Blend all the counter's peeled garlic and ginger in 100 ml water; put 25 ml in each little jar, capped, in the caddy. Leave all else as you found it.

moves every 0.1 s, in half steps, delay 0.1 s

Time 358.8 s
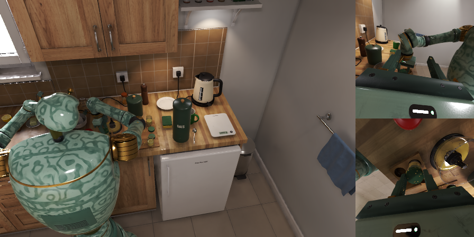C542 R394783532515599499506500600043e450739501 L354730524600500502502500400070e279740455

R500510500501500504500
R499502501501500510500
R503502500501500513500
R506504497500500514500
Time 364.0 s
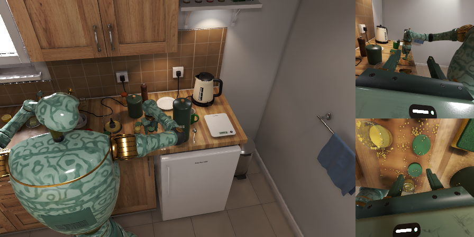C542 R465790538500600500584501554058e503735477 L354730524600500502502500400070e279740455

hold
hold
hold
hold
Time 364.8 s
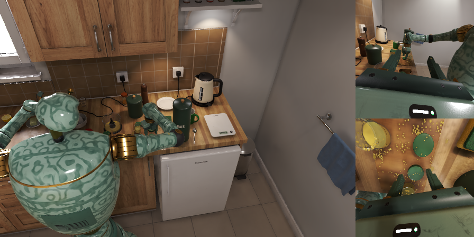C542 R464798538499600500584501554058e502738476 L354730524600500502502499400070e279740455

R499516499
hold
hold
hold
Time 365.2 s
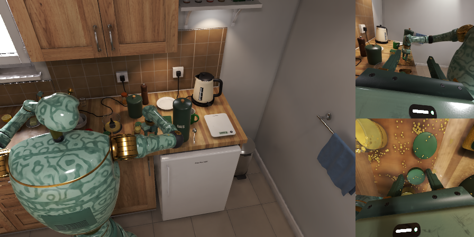C542 R464800538499600500584500554058e501739476 L354730524600500502502500400070e279740455

R501498499500500500460
R501498499500500500460
R500498497500500500460
R499500499500500500490
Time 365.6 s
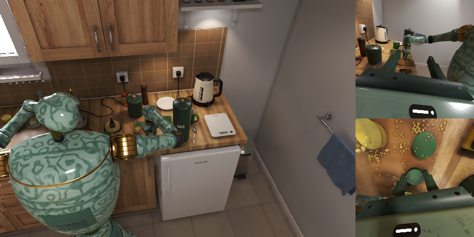C542 R464800538499600500584500554043e502739476 L354730524600500502502500400070e279740455

R500500500500500500490
R500500500500500500490
hold
hold
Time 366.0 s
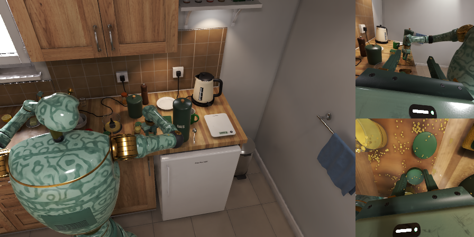C542 R464800538500600500584500554043e501739476 L354730524600500502502500400070e279740455

R507474507497498497500
R518428522494492494500
R535398539492486491500
R551392553487482487500
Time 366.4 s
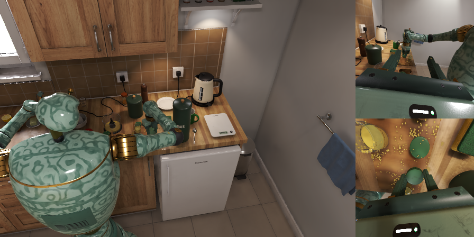C542 R468788542503600497581499558043e501734480 L354730524600500502502500400070e279740455

R536422520486480486500
R497468453486480486500
R462504398483480486500
R447520376482480487500
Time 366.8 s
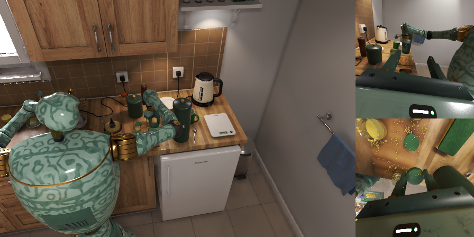C542 R469779537514598488572498569043e501728483 L354730524600500502502499400070e279740455

R455520399485484490500
R477514447
R493504484 L500500500
hold
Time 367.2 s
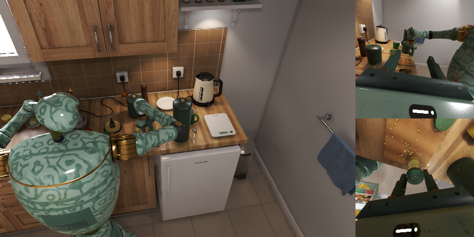C542 R463781524520597483567499574043e503728481 L354730524600500502502500400070e279740455

hold
hold
hold
hold
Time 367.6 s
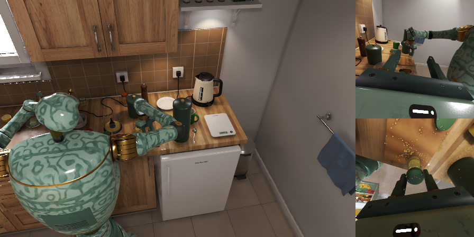C542 R463781524519597483567500574043e503728481 L354730524600500502502500400070e279740455

R500508500
R500514500
R500516500
R503514500
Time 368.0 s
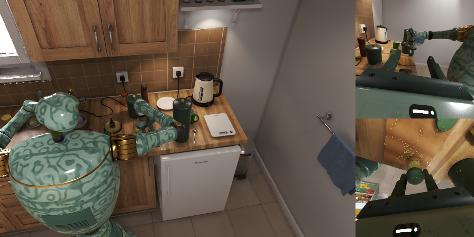C542 R463784524519597483567500574043e503729481 L354730524600500502502500400070e279740455

R504510496
R507504493501500501500
R506502494508500511500
R503504497518502522500
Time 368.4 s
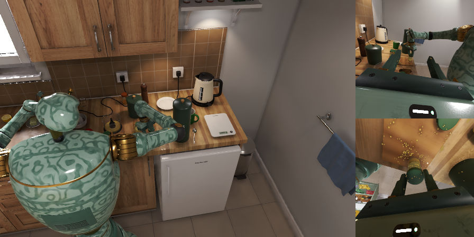C542 R464785523517597485567500574043e505730479 L354730524600500502502500400070e279740455

R501506499524500527500
R501506499525500526500
R500508500515500516500
R499510501507508507500
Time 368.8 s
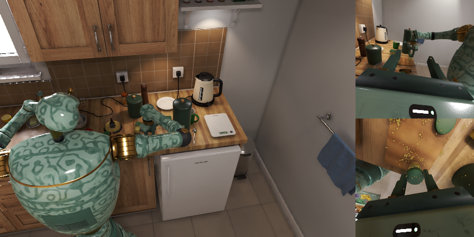C542 R465787523500600500567500574043e512729469 L355730523600500502502500400070e279740455

R497510500501544501500
R497510500499586501500
R499510499499608501500
R499510499499612501500
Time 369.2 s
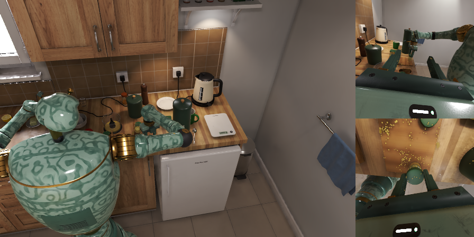C542 R465787523500600500594500533043e512728469 L354730523600500502502500400070e279740455

R497510497499614501500
R497510497499614501500
R496510499500614503500
R494510497499612504500
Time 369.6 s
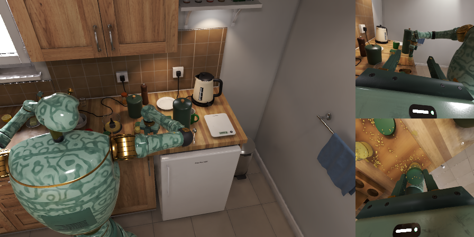C542 R465787523501600501589500455043e513727469 L354730523600500502502500400070e279740455

R494510497499614504500
R494510497497614503500
R496510499497614503500
R494510500499614504500
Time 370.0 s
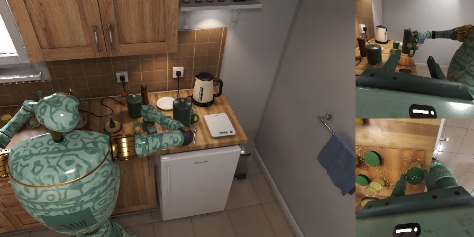C542 R465787523500600500529500404043e513726470 L354730523600500502502500400070e279740455

R496510499500614503500
R497510500499614501500
R497510500500614503500
R496510501500614503500
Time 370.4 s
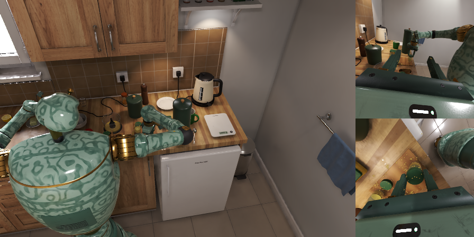C542 R464787522501600500451500413043e513725470 L354730523600500502502500400070e279740455

R496510501500614503500
R497510503500614503500
R499510501499614501500
R500510503499614501500
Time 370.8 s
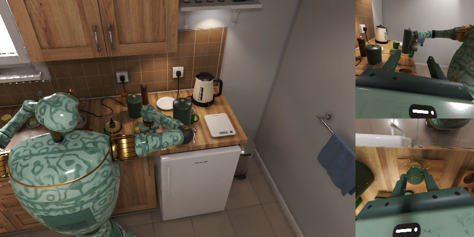C542 R464787522500600500403500475043e513724470 L354730523600500502502500400070e279740455

R500510503500612503500
R501510501500614503500
R503510500499614501500
R503512500497614500500
